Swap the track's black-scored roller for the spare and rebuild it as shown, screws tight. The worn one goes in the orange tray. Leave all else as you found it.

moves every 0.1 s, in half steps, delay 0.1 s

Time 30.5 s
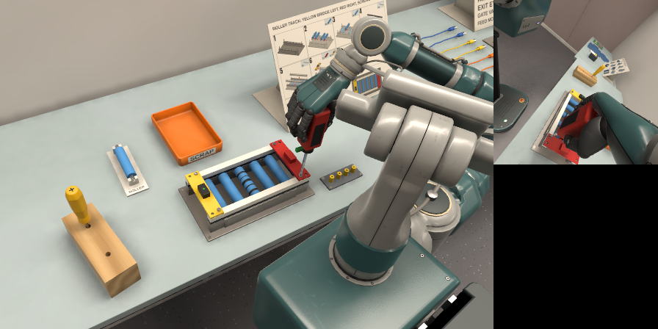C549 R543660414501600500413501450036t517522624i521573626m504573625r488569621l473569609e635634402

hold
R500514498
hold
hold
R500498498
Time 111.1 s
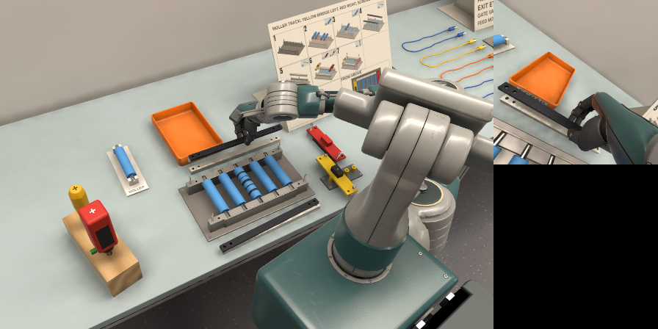C549 R509701448494600498454499589011t515534624i524559625m507560625r490543556l478541551e607645421

hold
hold
R500498496
R498508496
R496524498502500498500
R494536498
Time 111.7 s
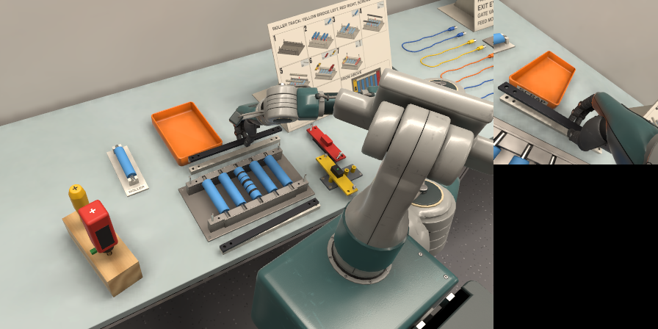C549 R509703448494600499454499589011t515534624i524559625m507560625r490543556l478541551e606646421

R496534498
R498526496t502511497i499494498m499495498
Rt501500500i500499500m500499500
R500502496t500499500i500501500m500501500
Rt500499500i500502500m500502500
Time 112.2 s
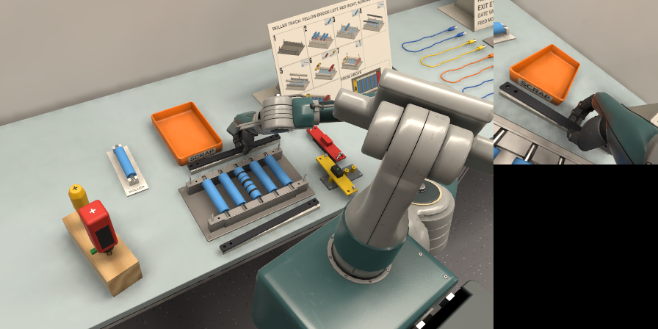C549 R508709448495600499454498589014t515531625i524560626m506560625r490543556l478541551e605648422

Rt500499500i500502500m500503500
Rt500498500i500503500m500503500
Rt500495500i500506500m500505500r500499502l500499502
Rr501497504l501498505
Rr500498506
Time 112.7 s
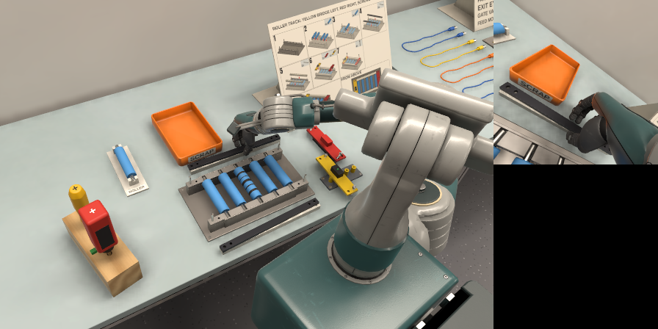C549 R508709448495600499454498589024t515527625i524566626m506566625r490541559l478540553e605648422

Rm500501500
Rr500499503l500500502
Rr500500502l500500502
Rr500500502
Rr500500502l500500502
Rr500500502
hold
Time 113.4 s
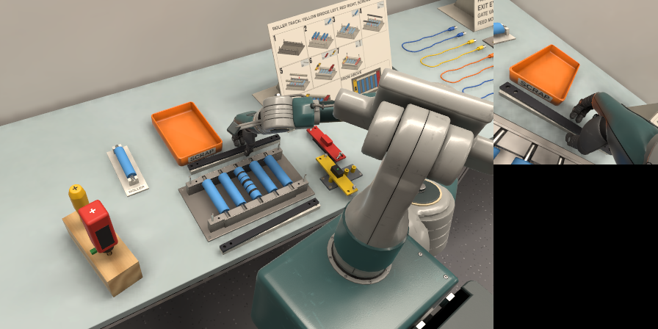C549 R508709448495600499454498589026t515526625i524567626m506567625r490540566l478539559e605648422

hold
R500476496t500499500i500501500m500501500
R500452496
R498428496500496500500m500501500
R500422490502490500500
R502436470504462502500
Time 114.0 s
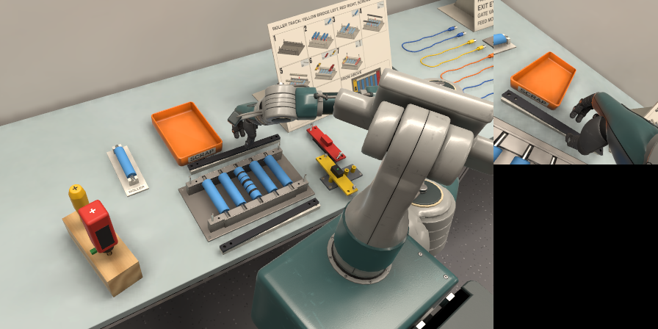C549 R508697448495600499451498587028t515525625i524568626m506568625r490540566l478539559e606644421

R506458450506434502500e554478476
R508480436508416504500e560480470
R506490432508410506500
R506500432506410508500
R504500434504410510500
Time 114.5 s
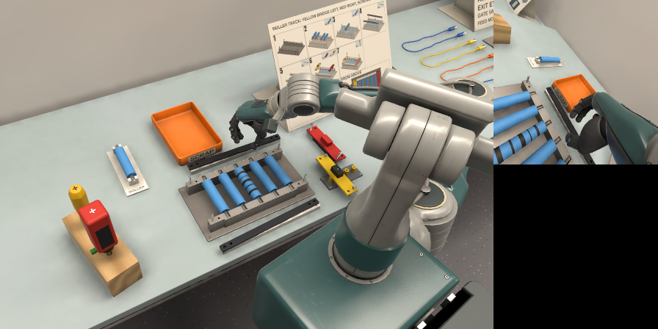C549 R510692433492600501408492538028t515525625i524568626m506568625r490540566l478539559e618640415

R506500436504412510500
R504500438502414510500
R504508440502416510500
R504516440500416510500
R504532454500436508500
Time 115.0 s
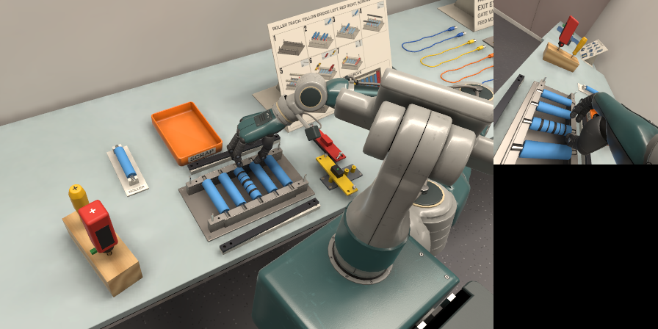C549 R511693418486599496407485466028t515525625i524568626m506568625r490540566l478539559e619642415

R502550470498462504500e482516510
R502556486
R500550494500496500500
R500532498
R500514498
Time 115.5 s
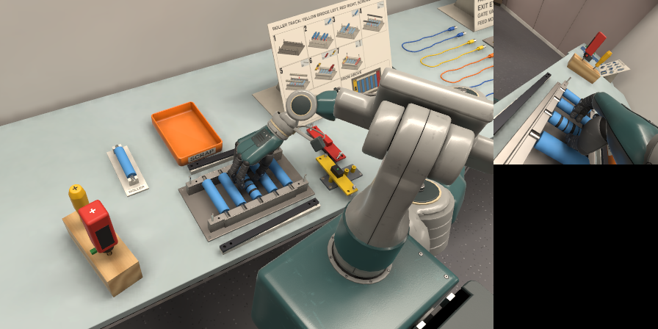C549 R512705415485599492415483450028t515526625i524568626m506568625r490540566l478539559e616646416

hold
hold
Rt500504500i500495500m500496500
Rt500506500i500494500m500495500
Ri500494500m500495500
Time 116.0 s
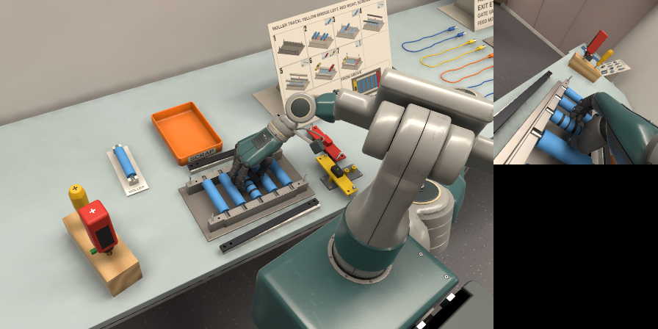C549 R512705415485599493415483450022t515528625i524565626m506565625r490540566l478539559e616646416

Rt500501499i499497499m500499499
Rt501508497i499495498m500497498r500501499l501500499
Rt501515495i498492497m500494497r500500497l501500497
R500496496t502519494i499491497m499493497
R498486496t502517495r500500497l501500497
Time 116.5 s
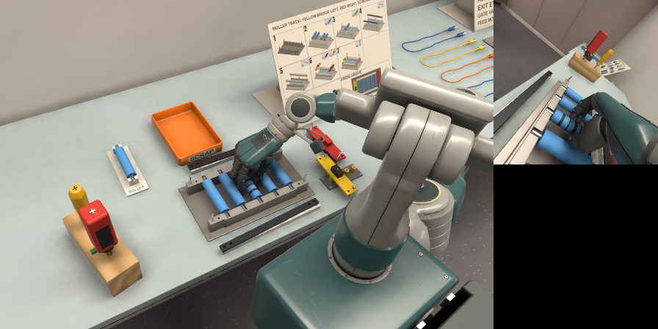C549 R512705415485599492415483450019t515530624i524564625m506564625r490540564l479539557e616646416

R498472496r500500497
R498458498m500493498r500500497l500500498
R500448496r500500497l500500498
R500448496
R500456496r500501497l500501498
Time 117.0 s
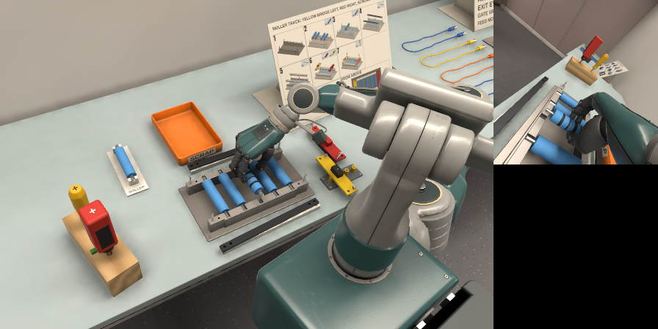C549 R512695415485599493415484450019t515530624i524564625m506564625r490540559l479539554e617644416

R498476498
R498490498
Rr500501499l500501499
hold
hold
R488498510r499501499l500501499
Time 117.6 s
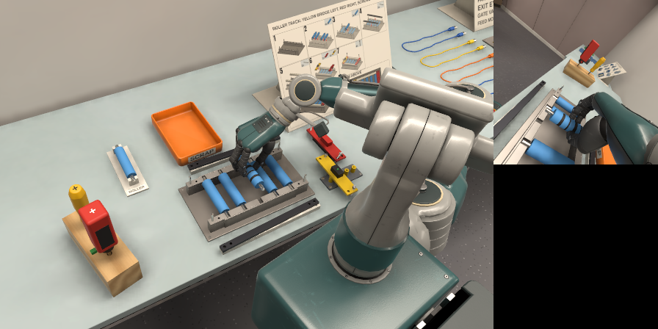C549 R512692415485599493415484450019t515530624i524564625m506564625r490541557l478541552e617643416

R472498528500504500500
R450498550500508500500e452504526
R436500568502512500500e440506530
R426498580502512500500e430504532
R424498582502514502500e424506530
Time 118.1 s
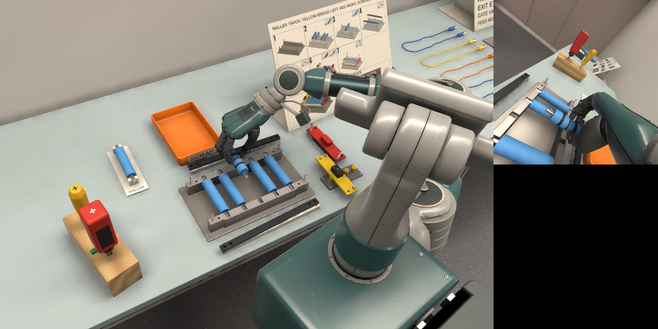C549 R499692429485599494412484456019t515530624i524564625m506564625r490542556l478542551e604644422

R424496582502514502500
R424498582502514502500
R422498584502514500500
R422500584502514500500
R428506578504514500500e406504510
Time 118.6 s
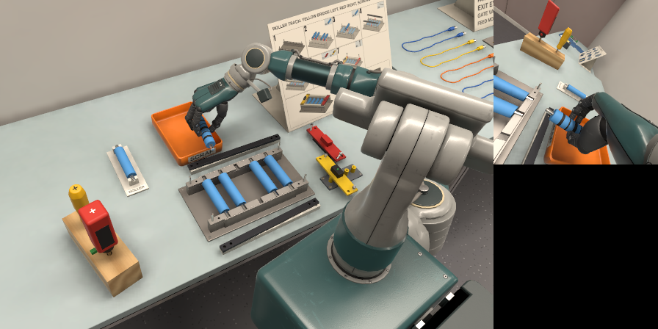C549 R480692451484599496407484467019t515530624i524564625m506564625r490542556l478542551e582647428

R436518570504512502500e410508504
R456532548504508502500e434516498
R478540524e460522496
R496532506502502500500
R502514500
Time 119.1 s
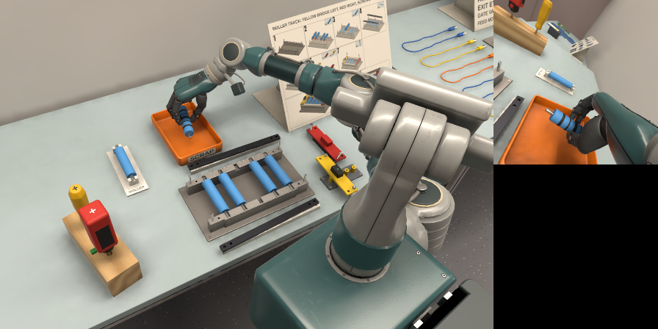C549 R470699462483599498405483472019t515530624i524564625m506564625r490542556l478542551e568650428

hold
hold
R500520496
R500542496500502500500
R500550496
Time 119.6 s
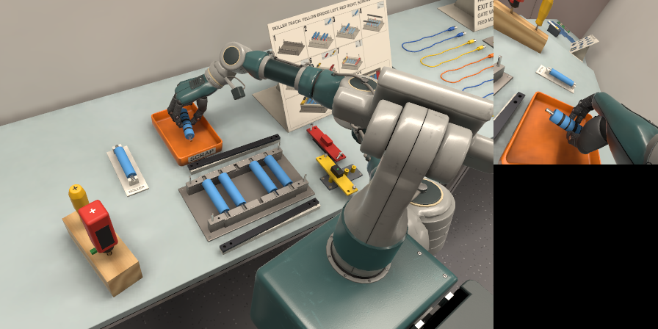C549 R470704462483599498405483473019t515530624i524564625m506564625r490542556l478542551e568652427

R500538498t501512497i499493498m500494498r500501500
R500522496t500504499i500498499m500498499
Rt500499500i500501500m500501500r500499500
Rt500499500i500502500r500499500
Rt500499500i500502500m500502500
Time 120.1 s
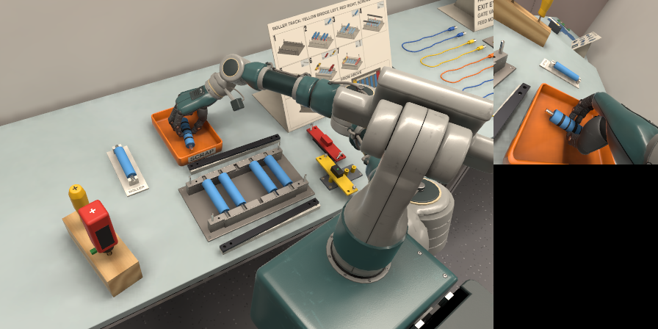C549 R470709462483599499405483473022t514528624i524565625m507565625r490542556l478542551e567655427

Rt500498500i500502500m500503500
Rt500494500i500506500m500506500r500500501l500499501
Rr500498503
Rt501496500i499504500r500499506l501498505
Rr500499504l501499503
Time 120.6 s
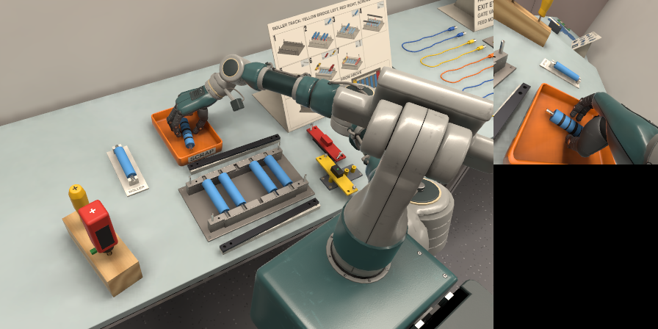C549 R470709462483599498405483473034t515522624i524571625m507571625r490540559l478541553e567655427

Rr500500503l501499506
Rr500500502
Rr500500502l500499504
Rr500500502
Rr500500502
Rr500500502
R500486498t500498500i500502500m500502500
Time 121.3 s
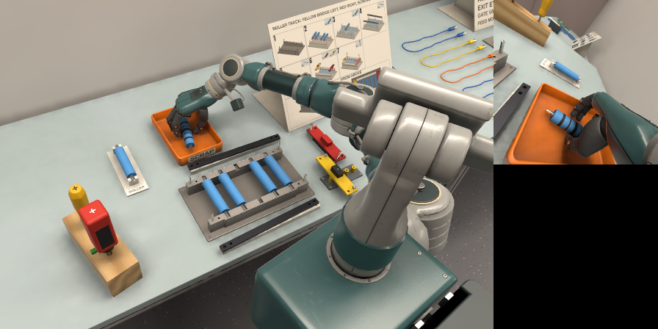C549 R470709462483599498405483473035t515522624i524572625m507572625r490540565l478539560e567655427

R500464496
R498438496m500502500
R498424494e504462508
R484424482500498500500e496460506
R464438462500492500500e476468504
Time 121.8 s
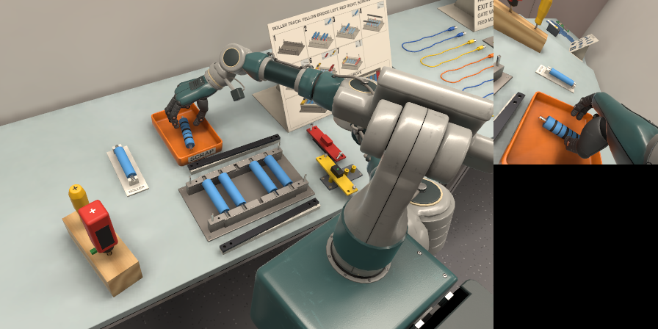C549 R469697461483599499405483473039t515520624i524574625m507574625r490540566l478539560e569648428

R440460440500488498500
R424480428500484498500
R418496422498482500500
R418500422498482500500e428504486
R420500420498484500500e426500484
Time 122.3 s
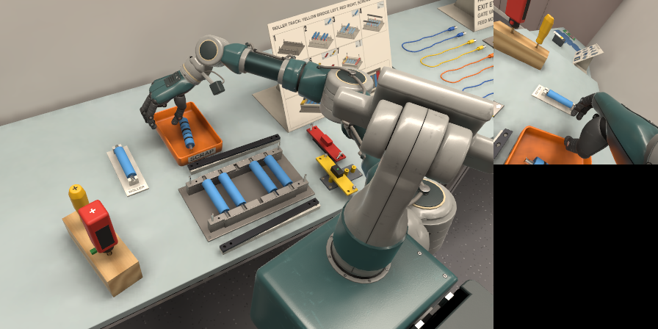C549 R453691446484599496409484462039t515520624i524574625m507574625r490540566l478539560e555646427

R420498420500484500500e422500480
R428510428500484500500e424506476
R444532444500488500500
R466546466500492500500
R486548484
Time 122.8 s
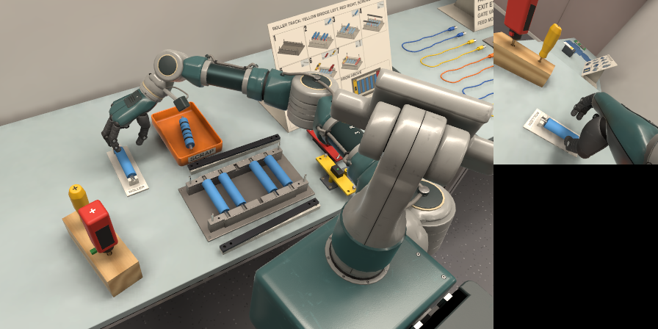C549 R436695429486599493414484451039t515520624i524574625m507574625r490540566l478539560e539648421

R496534494
hold
R500502496
hold
hold
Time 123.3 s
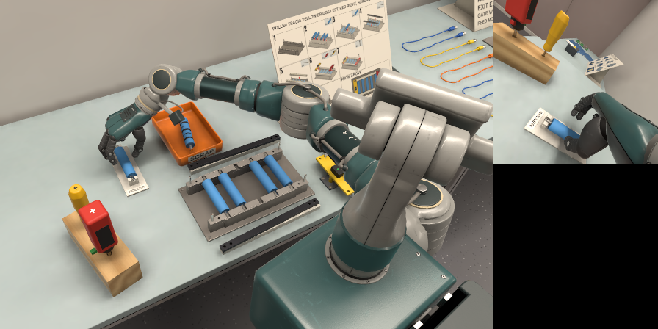C549 R435700429485599493415484450039t515520624i524574625m507574625r490540566l478539560e538651420

R502516496500502500500
R504532496500504500500
R502540496
R500530498
R500518496
R500506496
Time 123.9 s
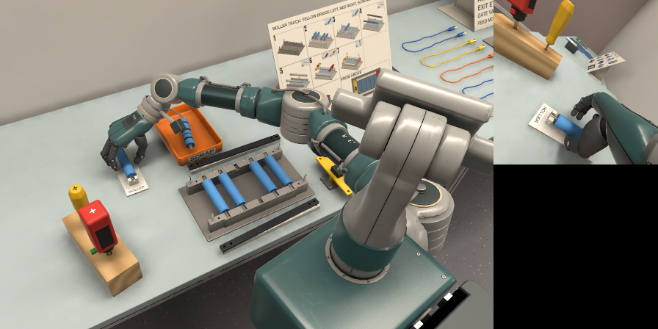C549 R435708429485599493414484452039t515520624i524574625m507574625r490540566l478539560e538655420

hold
Rt500502500i500497500m500497500
Rt500505500i500495500m500495500
Ri500495500m500495500
Rt500504500i500495500m500495500
Rt500503500i500495500m500495500
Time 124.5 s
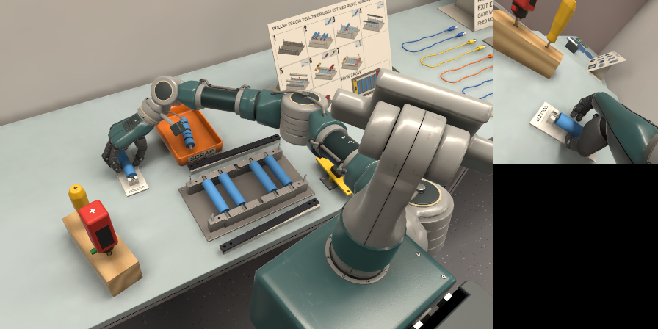C549 R435708429485599493414484451029t515525624i524568625m507568625r490540566l478539560e538655420

Rt500503500i500495500m500495500
Rt500503500i500495500m500495500
Rt500504500i500495500m500497500
Rt500502499i500498499m500498499
Rt500509498i499496498m499496498r500501498l501500498
Rt501515496i499493498m499493497r500500497
Rt501516496i499492498m499492497r500500497l501501497
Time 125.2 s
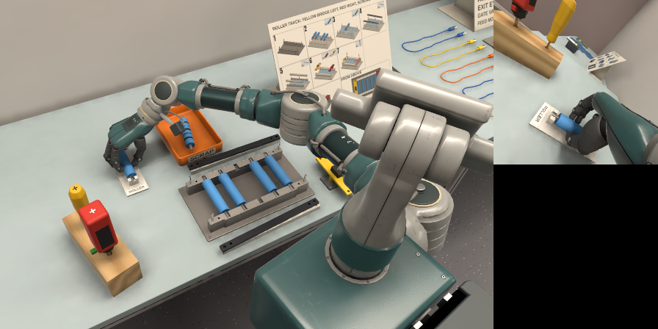C549 R435708428485599493414484451021t515528624i524563625m506564625r490540565l479539559e538655420

R500494498t502516496i499491498m500491497r500500497
R500476496i499490497r500500497l501500497
R502452496r500500497l500500498
R508428494500500502500t501516495r500500497l500500498e514462514
R520422494i498491497r500501497l500500498e528458518
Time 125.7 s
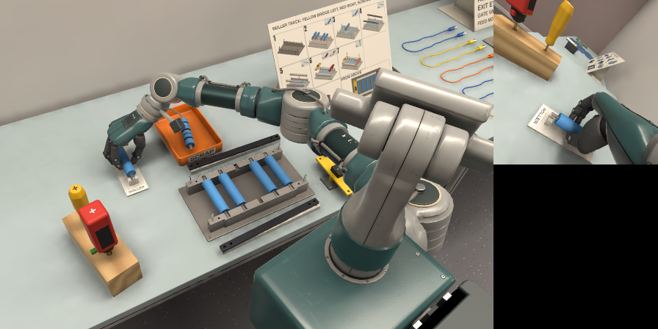C549 R435702429485599494414484452019t515528624i524562625m507563626r490540560l479540555e540651421

R550438486502500502500e560464528
R584464480504500500500r500501498l500501498
R606486476504500502500
R610494474504498502500
R610500472504498502500r499501499l500501499
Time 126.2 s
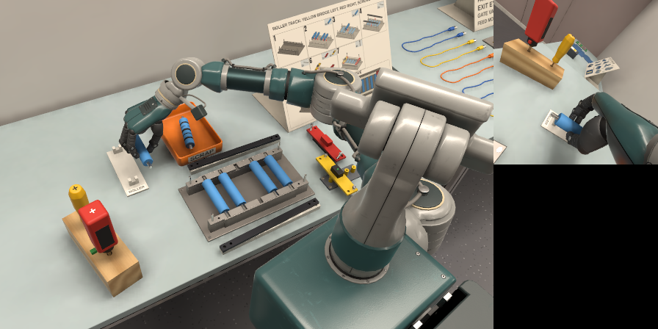C549 R453692425483598496414483451019t515528624i524562625m507563626r490541557l478541552e564646428

R608500472
R610500474504500502500e614494494
R610500476e610486488
R610498474504498502500
R608500474504498502500
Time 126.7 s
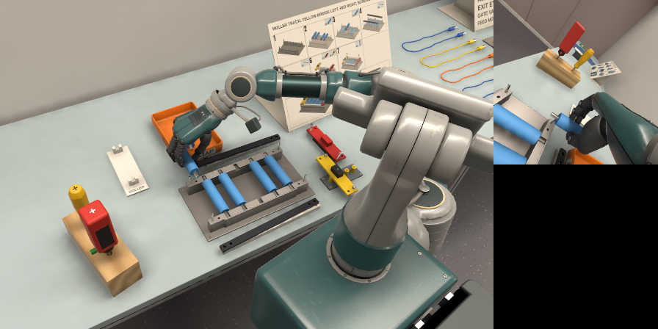C549 R481692419481598499415483450019t515528624i524562625m507563626r490542556l478541551e593644426

R610498474
R608502474504500500500
R602510476
R588520480504498500500
R558532486
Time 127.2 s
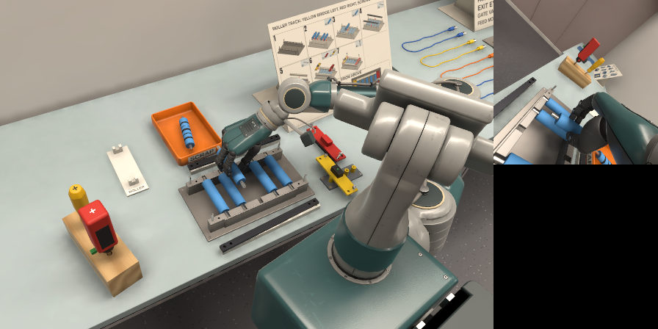C549 R507693413479598502415483449019t515528624i524562625m507563626r490542556l478541551e618642415

R526536492
R506526496
hold
hold
hold
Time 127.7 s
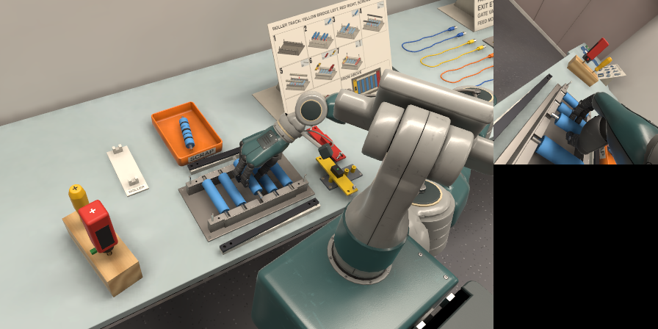C549 R513699412479598503416484448019t515528624i524562625m507563626r490542556l478541551e621643413

R500502496502502502500
R498506496
R498510496
R498510496502502500500
R500510496
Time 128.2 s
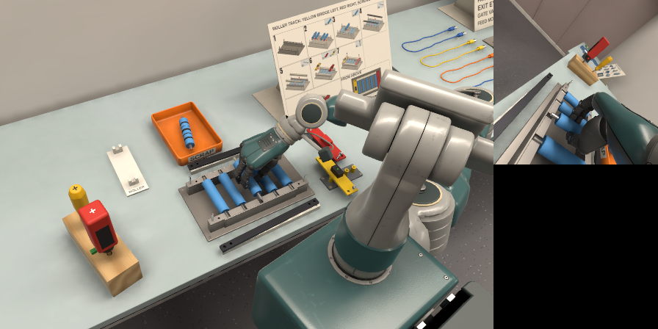C549 R513701412479598504415483449019t515528624i524562625m507563626r490542556l478541551e621644413

R502508494
R504506492
R504504490
R502504492496500498500
R500504496492500496500
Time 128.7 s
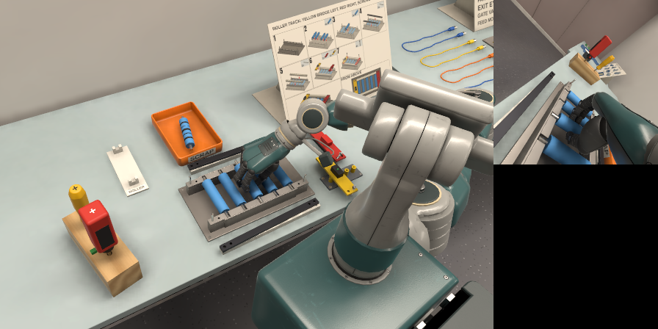C549 R513703411479598504415483450019t515528624i524562625m507563626r490542556l478541551e622644413

R498506498490500494500
R498508498488500494500
R498508498488500494500e488500508
R498506500492498494500t503517495r500501500e488500508
R498502498496498496500
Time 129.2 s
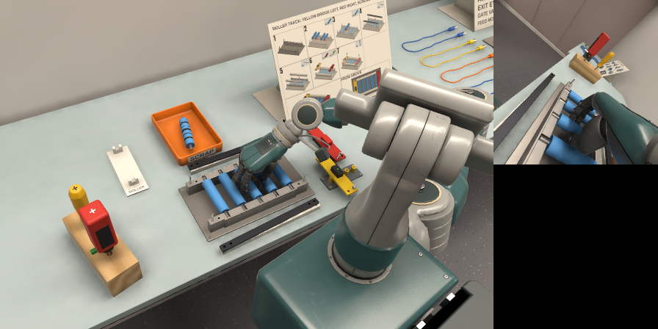C549 R513705412484599494414483451019t515528624i524562625m507563626r490542556l478541551e618644415

R498500498
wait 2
R500500498t501509498i499496499m500496498
Rt499500500i499500500m500499500
Rt500499500i500501500m500501500
Rt500499500i500501500m500502500
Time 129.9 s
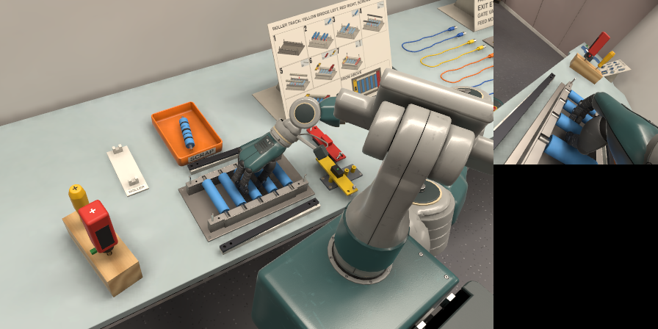C549 R513705412485599494414483451022t515527624i523563626m507563626r490543556l478541551e618645415

Rt500498500i500502500m500502500
Rt500498500i500503500m500503500
Rt500496500i500503500m500503500
hold
Rt500496500
Rt500496500
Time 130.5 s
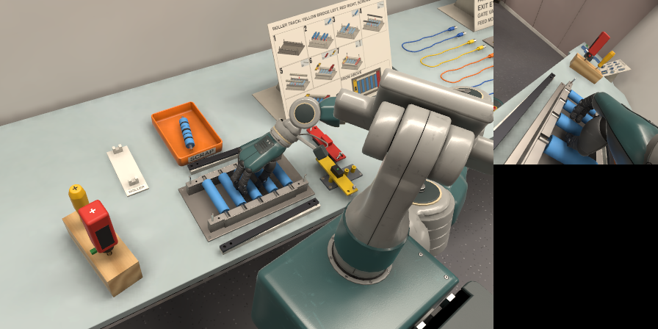C549 R513705412485599494414484451028t515525624i523567626m507568626r490543556l478541551e618645415

R500488496t500495500
R500468496
R498446504500510500500t500495500
R496432518500528498500t500501500i500502500m500502500r500498502l500499502
R494442534500548494500t500504501r500499504l501497503
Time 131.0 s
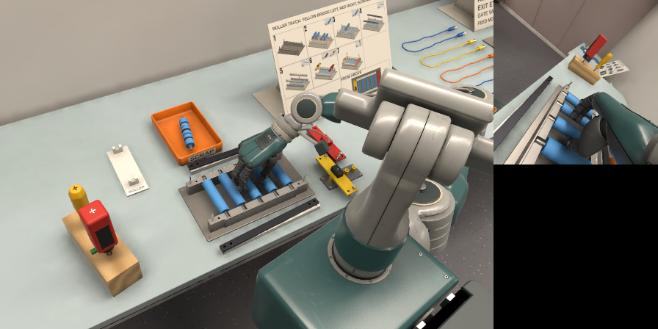C549 R513698413485599494412484455033t515520624i523568626m507568626r490542556l478541551e620642414

R492468550500568492500l501498505
R490490560500582490500r500499506
R490498564500588490500t500501500
R488498566500588492500r500499505l500500502e482492512
R488498568498590492500r500500502
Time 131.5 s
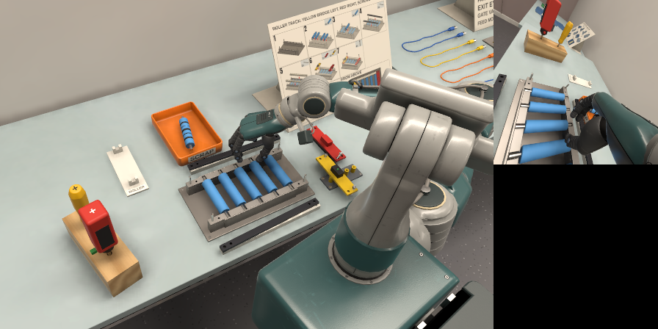C549 R511692427491600502402491516031t515524625i523570626m507570626r490540564l479539557e620640414

R488498570496592492500r500500502l500500502
R488500570496592492500
R488508564496586492500l501500502
R490530550496570494500
R494546534498548494500
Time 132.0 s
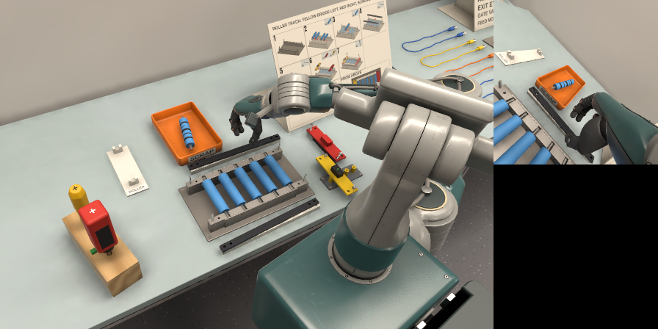C549 R508693445498600502440497580031t515524625i523570626m507570626r490540566l479539559e607641421

R500550516500524496500e472512510
R502540504
hold
R500506496
hold
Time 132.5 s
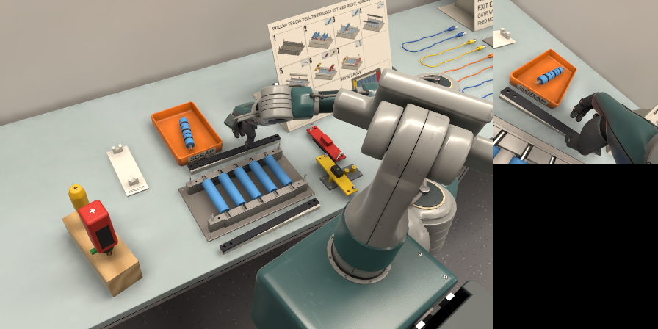C549 R508702448500600501453499588031t515524625i523570626m507570626r490540566l479539560e603643423

R498500496
hold
R500512498
R500528498
R500538498
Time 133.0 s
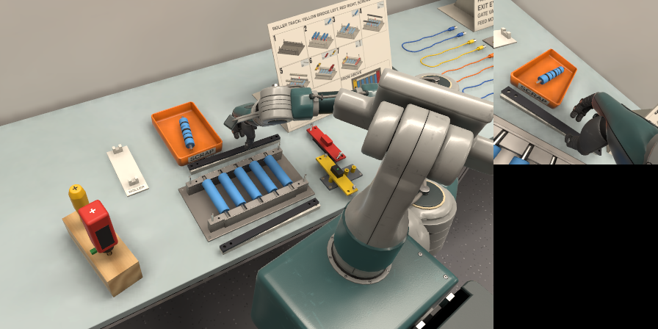C549 R508703448500600501452499588031t515524625i523570626m507570626r490540566l479539560e603644423

R500536496
R498522496
hold
hold
R500498498t500503500i500497500m500497500
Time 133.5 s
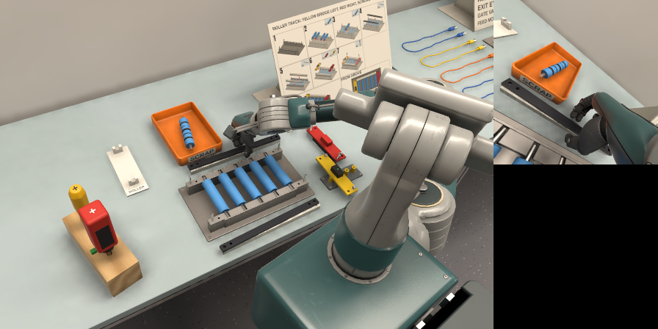C549 R508709448500600501452499588031t515524625i523570626m507570626r490540566l479539560e602647423

Rt500507500i500494500m500494500
Ri500494500m500494500
Rt500506500i500494500m500494500
Rt500506500i500494500m500494500
Rt500506500i500494500m500494500
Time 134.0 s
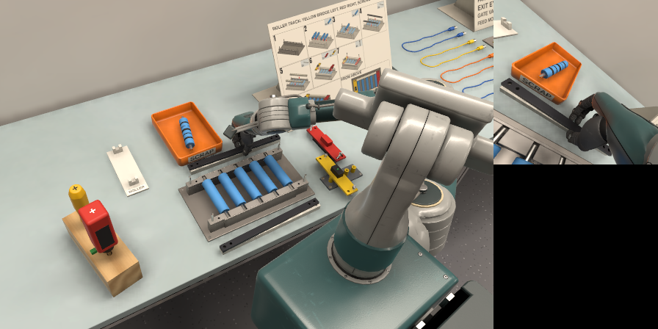C549 R508709448500600501452499588014t515532625i523561626m507561626r490540566l479539560e602647423

Rt500502499i500498499m500498499
Rt500507497i500496498m499497498r500500499l500500499
Rt501513496i499494498m499495497r500500497l500500497
Rt501517495i499493498m499493497l501500497
Rr500500497
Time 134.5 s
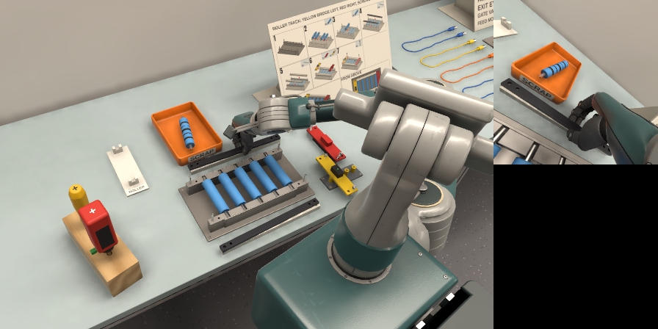C549 R508709448500600501452499588012t515534625i524560626m506560625r490540564l479539557e602647423

R500482496i499492497r500500497l501501497
R500464496r500500497
R500442498r500500497l500500498
R500432496r500500497l500500498
R500430482
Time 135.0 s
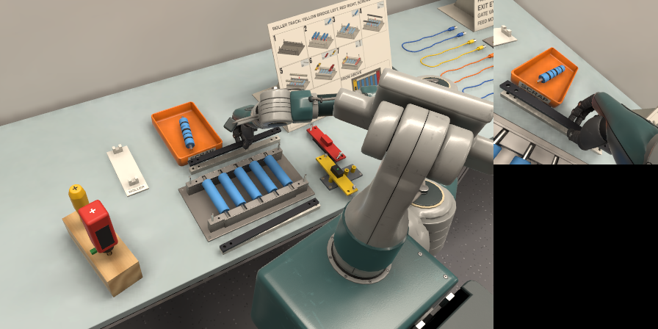C549 R508700448500600502452498588011t515534625i524560625m506560625r490540560l479540554e604644423

R500440460498500500500
R500462438498498502500t502515495r500501498l500501498e508484498
R500484426e508492498
R502500430500498502500e504500498
R500504446r500501499l500501499e502502500
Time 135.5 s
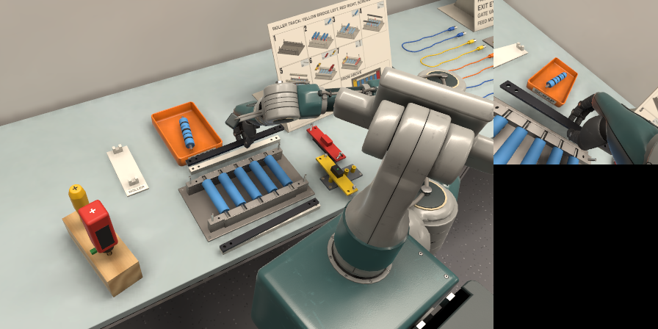C549 R508692435498600501452498587011t515534625i524560625m506560625r490540557l478541551e605641422

R500504470498498500500
hold
Ri498492497r499502499
hold
R500498496
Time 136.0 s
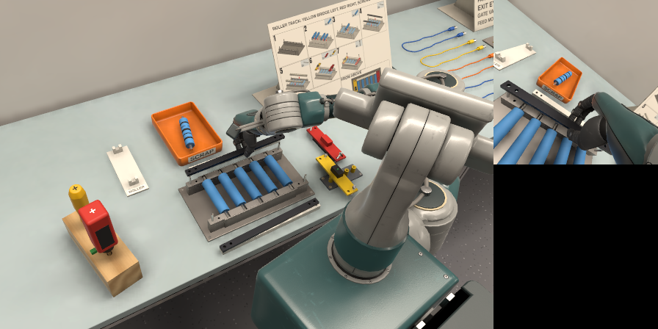C549 R509693431498600500451499587011t515534625i524560625m506560625r490543556l478542551e604641422

R500500496
R498504496502500498500
R498508496502500496500
R498508496
R500508496
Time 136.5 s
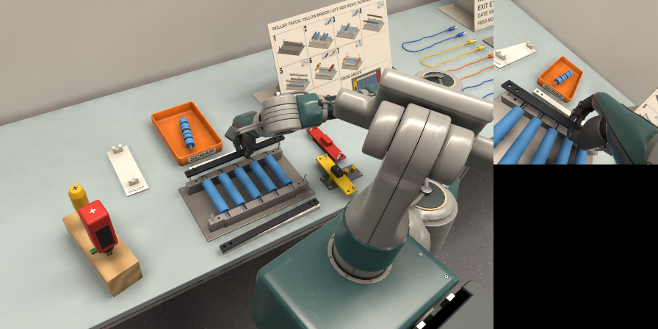C549 R508694431500600501451499587011t515534625i524560625m506560625r490543556l478542551e603641423

R500512498
R500514498
hold
hold
R500498496
